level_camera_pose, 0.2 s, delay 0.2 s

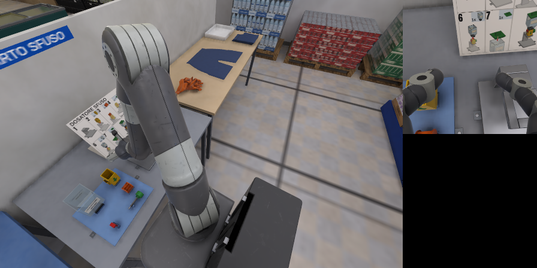R -422 706 458, -68 63 37, 53 8 84, 70, tips 0 -48 176, 30 124 157, 0 46 178, -30 124 157. Camera 908, 0 79 62, 100 0 0
R395677365432563537553508584070t500500500i500500500m500500500r500500500

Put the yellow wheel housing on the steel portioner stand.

R384683350431563535549504587071m500500499
